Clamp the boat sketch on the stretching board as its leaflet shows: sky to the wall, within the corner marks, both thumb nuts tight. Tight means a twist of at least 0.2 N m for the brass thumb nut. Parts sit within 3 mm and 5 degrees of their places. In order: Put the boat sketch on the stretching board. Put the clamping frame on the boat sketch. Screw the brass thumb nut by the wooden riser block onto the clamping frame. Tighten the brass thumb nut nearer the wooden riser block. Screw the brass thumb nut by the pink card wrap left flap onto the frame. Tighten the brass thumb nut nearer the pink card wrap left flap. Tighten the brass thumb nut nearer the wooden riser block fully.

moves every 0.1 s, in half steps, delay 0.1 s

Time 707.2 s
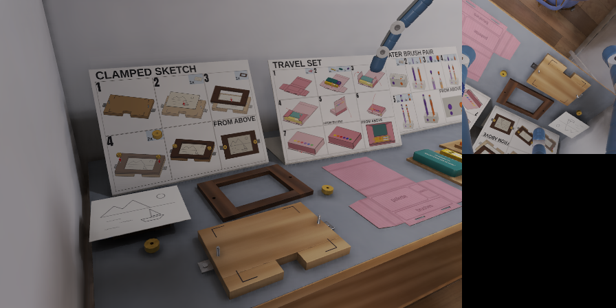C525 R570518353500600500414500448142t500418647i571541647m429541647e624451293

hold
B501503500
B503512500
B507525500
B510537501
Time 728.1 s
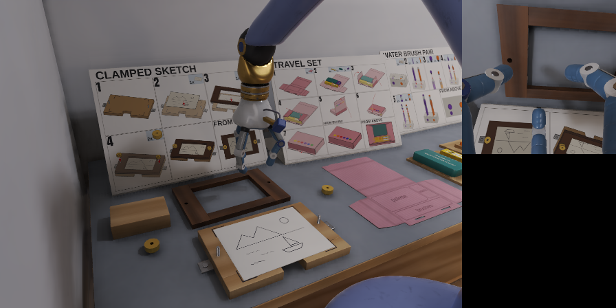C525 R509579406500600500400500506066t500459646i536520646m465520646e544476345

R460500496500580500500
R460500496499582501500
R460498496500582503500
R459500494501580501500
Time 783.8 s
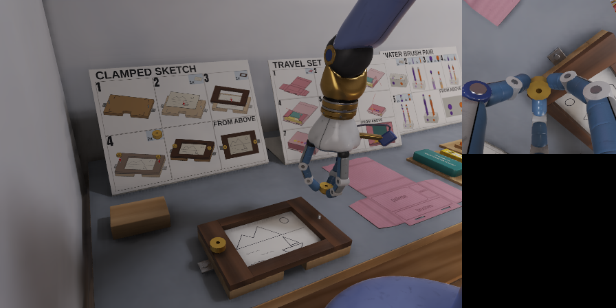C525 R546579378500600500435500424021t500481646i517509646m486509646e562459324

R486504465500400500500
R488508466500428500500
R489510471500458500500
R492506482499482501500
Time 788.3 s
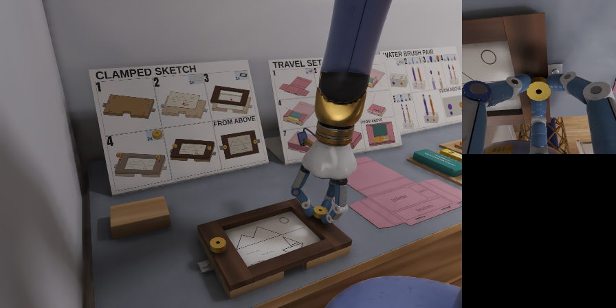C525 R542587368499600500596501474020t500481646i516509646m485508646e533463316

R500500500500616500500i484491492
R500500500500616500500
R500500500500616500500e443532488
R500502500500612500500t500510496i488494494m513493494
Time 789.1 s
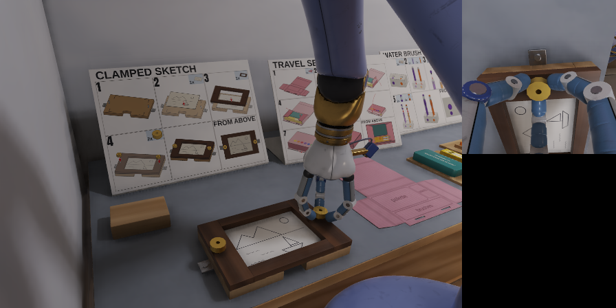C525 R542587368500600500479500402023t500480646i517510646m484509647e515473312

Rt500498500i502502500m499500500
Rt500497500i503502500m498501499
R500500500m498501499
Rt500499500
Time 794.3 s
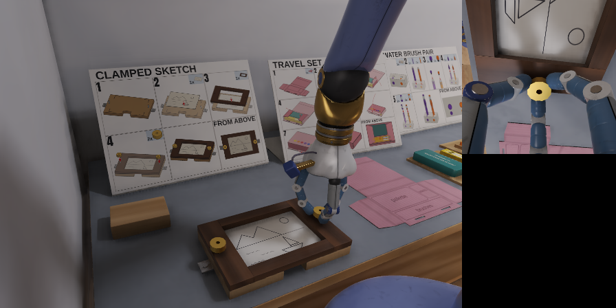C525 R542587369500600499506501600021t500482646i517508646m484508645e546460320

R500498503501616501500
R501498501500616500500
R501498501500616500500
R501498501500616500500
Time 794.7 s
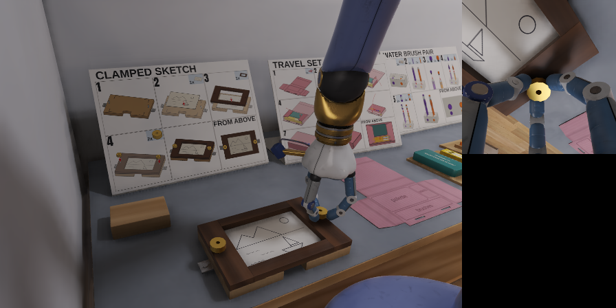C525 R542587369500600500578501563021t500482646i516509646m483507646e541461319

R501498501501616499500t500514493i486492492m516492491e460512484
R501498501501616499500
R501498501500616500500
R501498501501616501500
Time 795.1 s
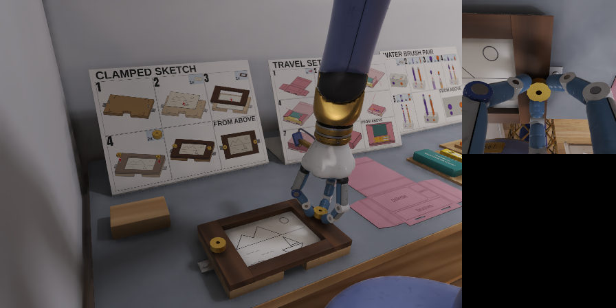C525 R542587369500600500599500484021t500482646i515509646m483507646e534463317

R500496500500616500500
R500496500500616500500
R500498500500616500500
R501498499501616499500
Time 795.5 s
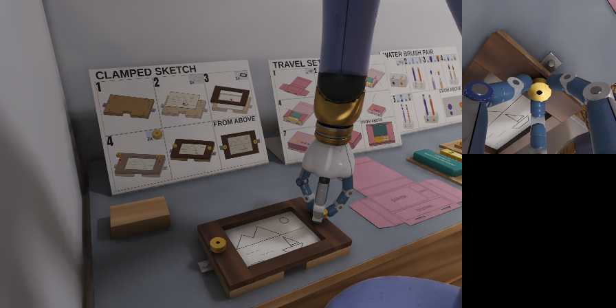C525 R542587369499600500554500416021t500483646i516510646m483508646e525467314

R501496499500604500500t500506497i492495496m508495496
R500496500500582500500t500501500i499500500m500500501
R501498501500552500500t500499500i500501500m499500500
R500498500500524500500t500499500i501501500m498500500
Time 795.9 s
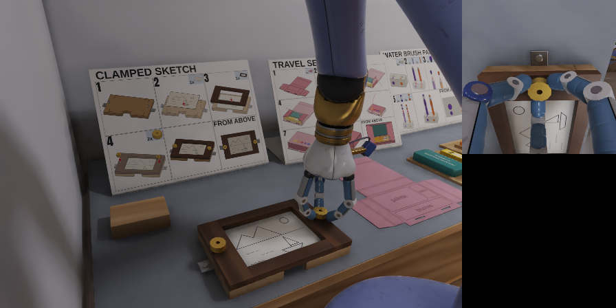C525 R542587369500600500484500401022t500482646i517509646m483509646e517472312

Rt500498499i501501499m498500499
Rt500497499i501501499m498501499
Rt500497500i502502500m498501500
Rt500497500
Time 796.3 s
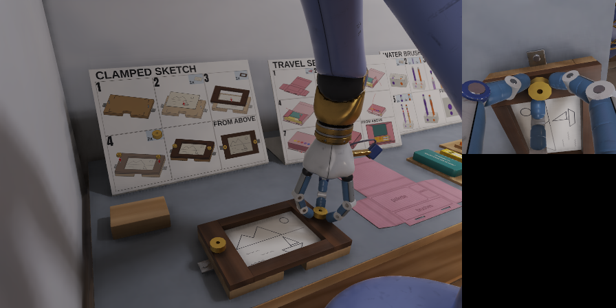C525 R542587369500600500473500404027t500479645i519511646m480510646e515473312

R500500500500474500500t500497501i502501501m499502501
R500500500500432500500
R503500500500400500500t500498501m499502500
R503498500500390500500i501501500m499501500
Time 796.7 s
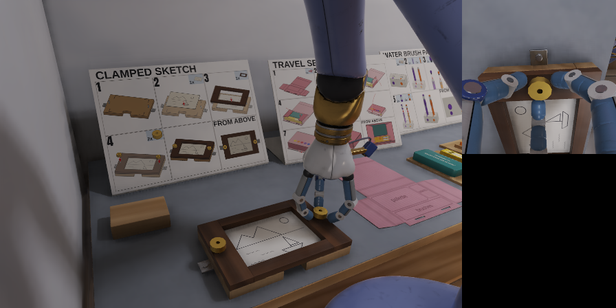C525 R542587369500600500495500400032t500476646i521512647m479512646e518471313

R500498500501388499500
R500500500501388499500
R500500500500388500500
R501500501499388499500
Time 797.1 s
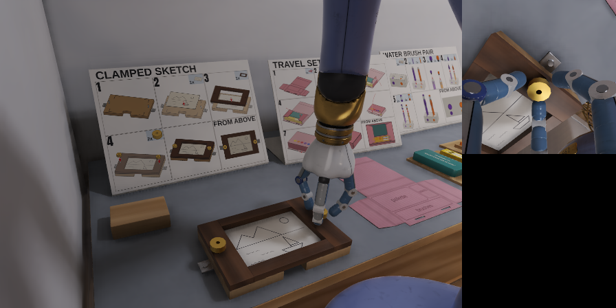C525 R542587369500600500568500427034t500475647i522513647m478512646e528465315

R500498500500388500500
R500498500500388500500
R500500500500388500500
R500500500500388500500e524492509
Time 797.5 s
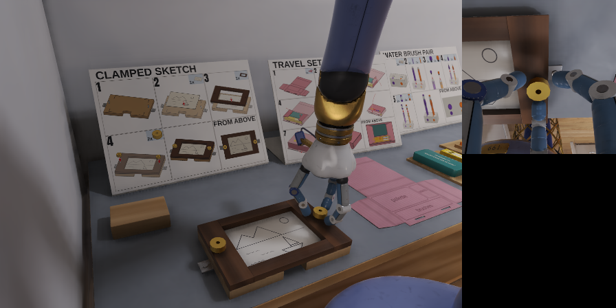C525 R542587369500600500600500499035t500475647i522513647m478512646e536462317

R500500500500388500500
R500500500500388500500
R501500501499388499500
R500498500499388499500
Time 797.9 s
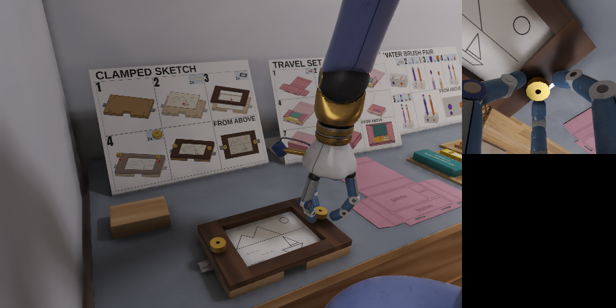C525 R542587369500600500569500572035t500475647i522513647m478512646e542461319

R500500500500388500500
R500500500500388500500
R500500500500388500500
R500500500500388500500
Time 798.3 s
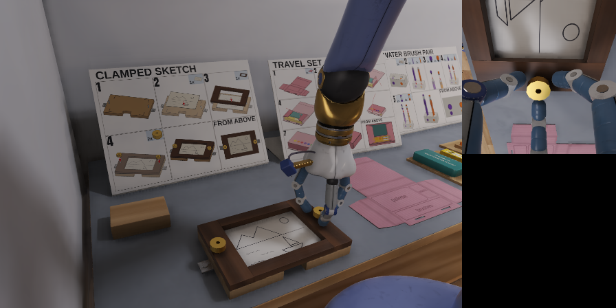C525 R542587369500600500495500600035t500475647i522513647m478512646e547460321

R500500500500388500500
R500500500500388500500
R500500500500388500500
R500500500500388500500
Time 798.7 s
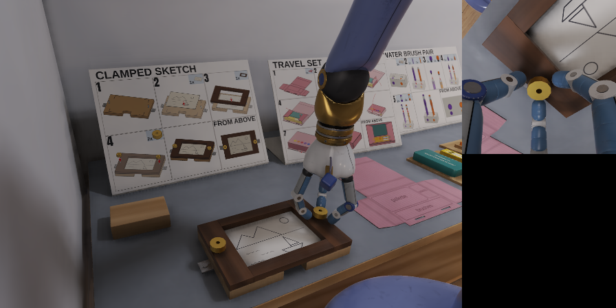C525 R542587369500600500424500565035t500475647i522513647m478512646e552459322

R500498500501388499500
R500498500501388499500
R500500500500388500500
R501500501500388500500e511502505
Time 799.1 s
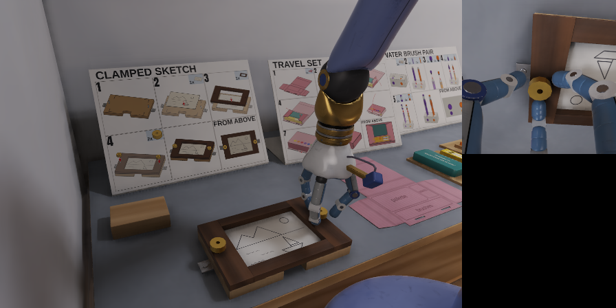C525 R542587369500600500401500490035t500475647i522513647m478512646e556459323

R500500500500388500500t500505500i495497500m504498500
R499500499501388499500
R500500500501390499500t500505500i495497500m504498500
R500500500500388500500t500505500i495497500m504498500
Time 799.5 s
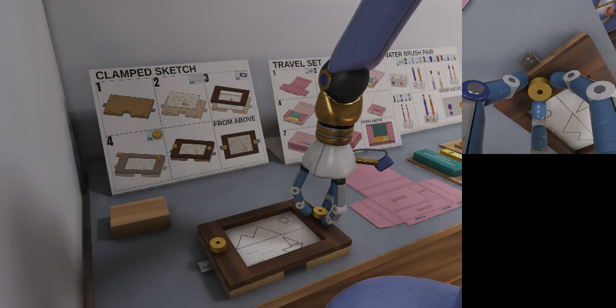C525 R542587369500600500439500421028t500478647i519511647m481511646e559459324

R501500501500412500500t500505500i500499499m504498500
R501500501500454500500t500501499i498498498m501499499
R500500500500512500500t500505497i491493495m509496496
R499500499500570500500t500510495i485490492m515492492
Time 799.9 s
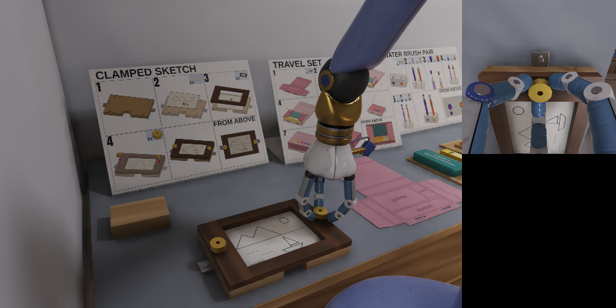C525 R542587369500600500494500400024t500482647i517511647m481510647e563459325

R500500500500604500500i485492493
R500498500500616500500t500511495i483493492m515491492
R500498500500616500500t500512494i481492491m516490491
R500498500500616500500i480492490
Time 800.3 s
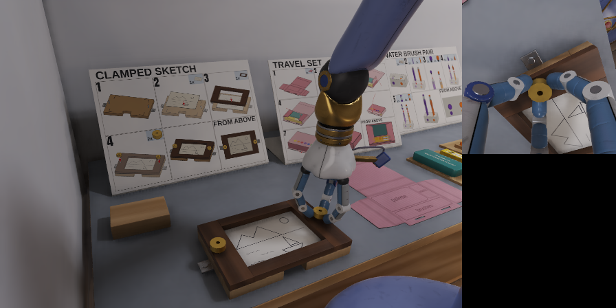C525 R542587369500600500436500423021t500483646i517509646m484510646e559459324

R499498501500616500500
R499498501500616500500t500512494
R499498501501616501500
R499498501501616501500
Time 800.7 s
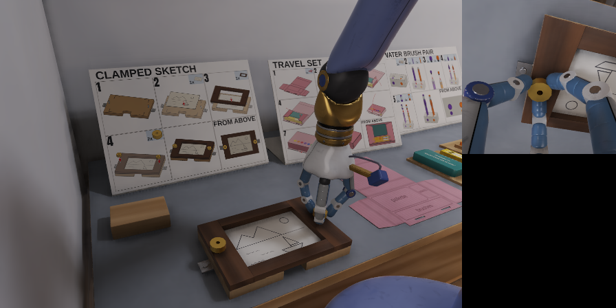C525 R542587369500600500400500496021t500483646i517509646m484510646e555459323

R499498501500616500500
R500498503499616501500
R500498503501616501500t500513494i480493490
R500498503501616501500
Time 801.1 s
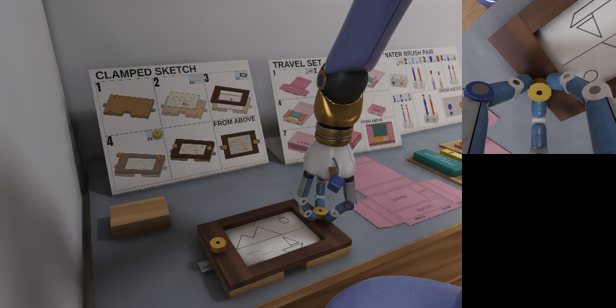C525 R542588368500600500430500571021t500482646i516508646m484509646e551459322

R500498503500616500500
R500498503500616500500
R500498503500616500500e470504488
R501498501501616501500
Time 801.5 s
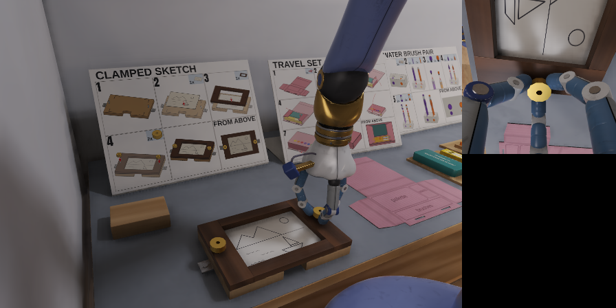C525 R542588368500600500506500600021t500482646i516509646m483509646e547460321

R501498501501616501500i481494491
R501498501500616500500
R501498501500616500500
R501498501500616500500
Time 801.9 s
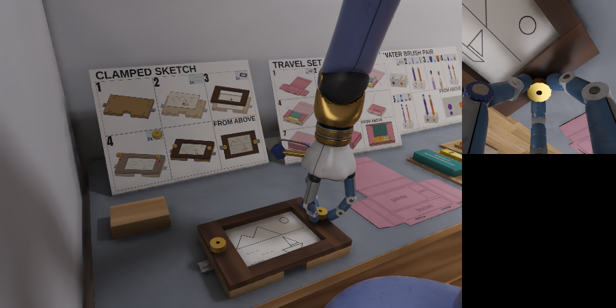C525 R542588369500600500578500562021t500482646i516509646m483509646e541461319

R503498500500616500500
R501498499500616500500
R501498499500616500500m518491490
R501498499500616500500
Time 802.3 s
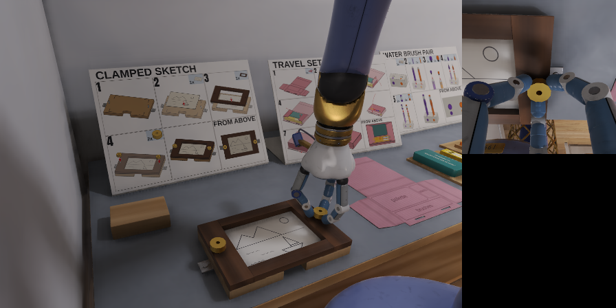C525 R542588369500600500599500484021t500482646i515509647m483509646e534463317

R501498499500616500500e450520486
R500498497500616500500
R500498497500616500500
R500498497500616500500
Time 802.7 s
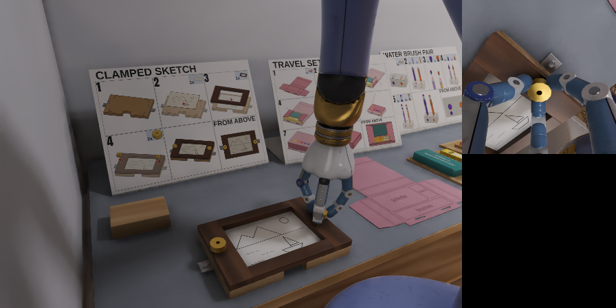C525 R542588369500600500554500416021t500483646i516509647m483509646e525467314

R500498497500604500500t500507497i490497496m509495496
R500498497500580500500t500501500i500500501m501500500
R500498497500552500500t500499500i501501500m499501500
R499498499500524500500t500499499i501501499m499501499
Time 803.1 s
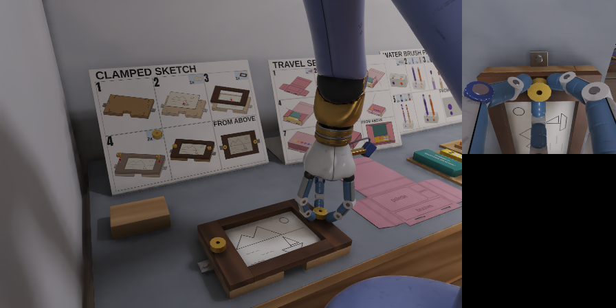C525 R542588369500600500484500401022t500482647i517509647m483509647e516472312

Rt500499499i501502499m498501499
Rt500498499i502502499m497501500
Rt500495500i504503500m496502501
hold
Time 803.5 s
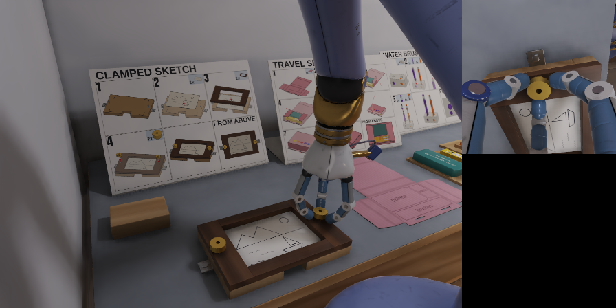C525 R542587368500600500473500404027t500479646i519511647m481511646e515473312

R500500500500476500500
R500500500500432500500i501500500
R503500500500400500500
R501500501499390499500
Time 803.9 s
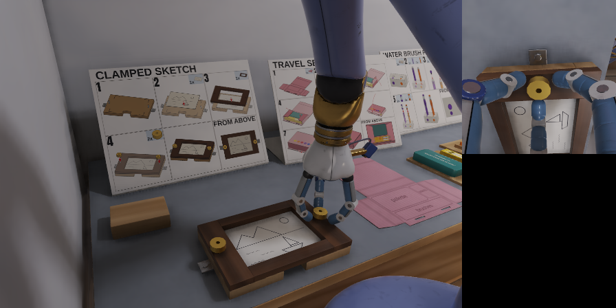C525 R542587368500600500494500400035t500475646i522513647m478512647e517471312

R500500500499388499500
R500498500500388500500
R500498500500388500500
R500500500500388500500
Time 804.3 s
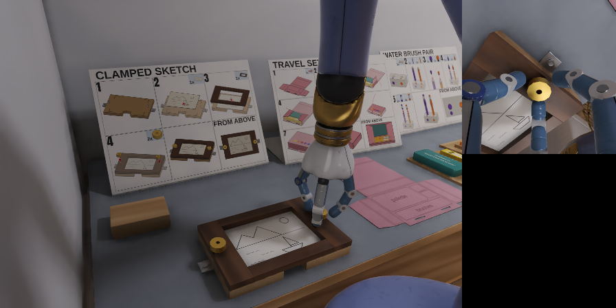C525 R542588368500600500568500427035t500474646i522513647m478512647e527466315

R500500500500388500500
R501500501500388500500
R501498501500388500500
R500498500500388500500
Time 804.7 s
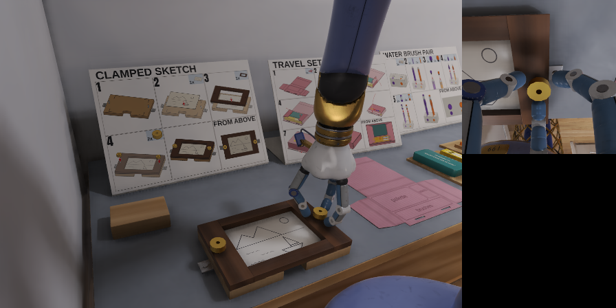C525 R542588369500600500600500499035t500474646i522513647m478512647e535462317

R500500500500388500500
R500500500500390500500
R500500500499388499500
R500500500500388500500
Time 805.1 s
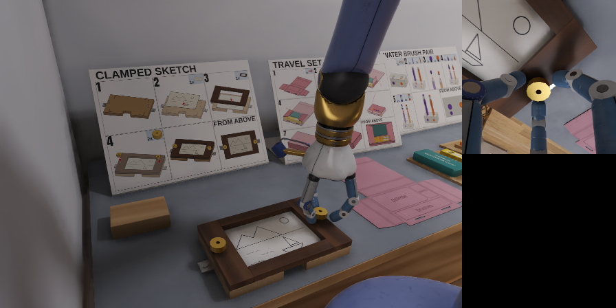C525 R542588369500600500570500572035t500474646i522513647m478512647e542461319

R501500501500388500500
R501500501500388500500
R500500500500388500500e516498504
R500500500500388500500
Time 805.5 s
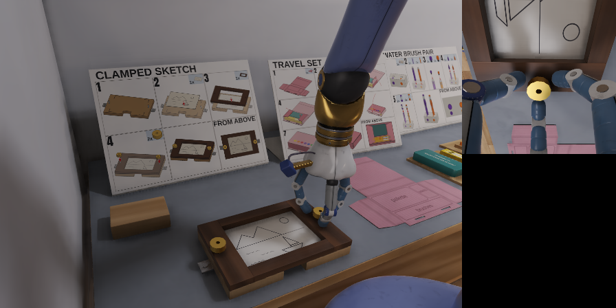C525 R542588369500600500496500600035t500474646i522513647m478512647e548460321

R500500500499388499500
R501500501500388497500
R500500500501388499500
R500500500500390500500
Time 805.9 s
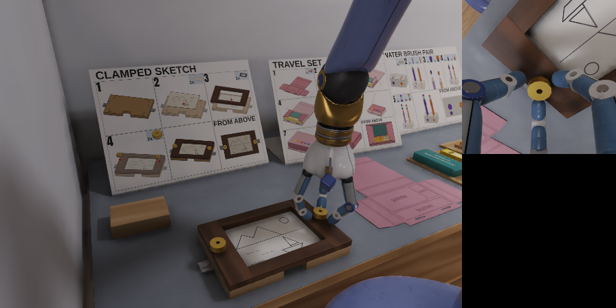C525 R542588369500600500425500566035t500474646i522513647m478512647e551459322

R500500500500388500500
R500500500500388500500
R500500500500388500500t500505500i496497500m505498500
R500500500500388500500
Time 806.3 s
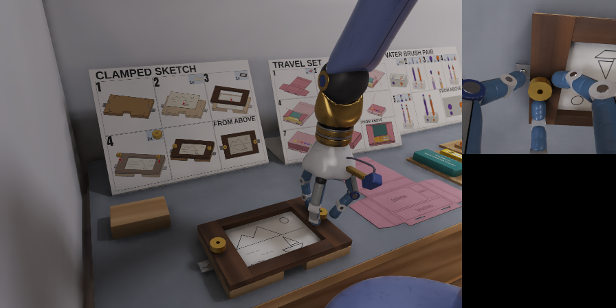C525 R542588369500600500400500491035t500474646i522513647m478512647e556459323

R500500500501388499500t500505500i496497500m505497500
R500500500501388499500t500505500i495497500m505497500
R501500501500412500500t500504500i500499500m502499500
R501500501500456500500t500501500i498498499m503499499
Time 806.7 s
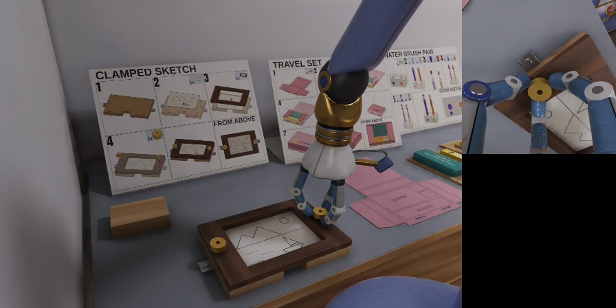C525 R542588369500600500438500422024t500481647i518511647m483509647e560459325

R501502501500512500500t500505497i492493495m510496495
R500500500500568500500t500509495i485489492m517492491
R500500500500604500500t500511495i483489491m518491490
R500500500500616500500t500511495i481490490m518489490
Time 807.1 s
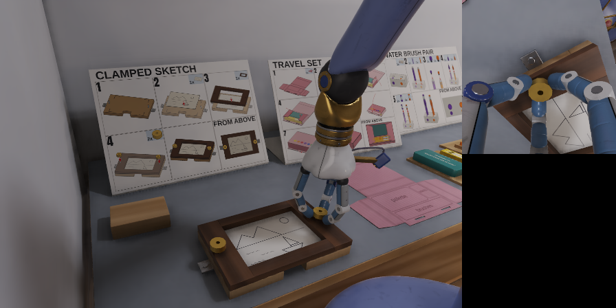C525 R542588369500600500436500423021t500483646i517510646m484510647e560459325

R500498500500618500500
R500498500500616500500t500512494i481492490
R500498500500616500500i480492490
R500498500500616500500
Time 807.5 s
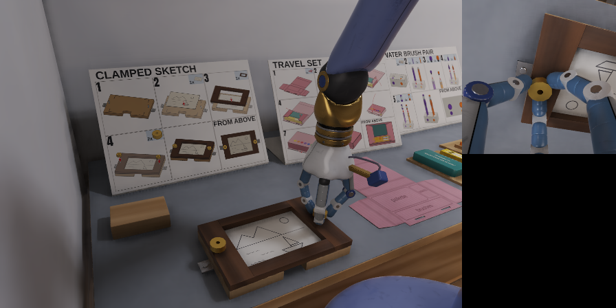C525 R542588369500600500400500495021t500482646i518508646m485509646e556459323

R500498500501616501500e473500491
R500498500501616501500
R499498501500616500500
R499498501499616501500i480493490m517490490
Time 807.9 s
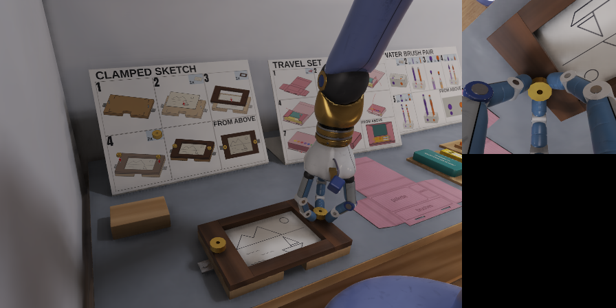C525 R542588369500600500430500571021t500482646i517509646m485509646e551459322

R499498501501616501500
R500498500501616501500
R499498501500616500500
R500498503500616500500
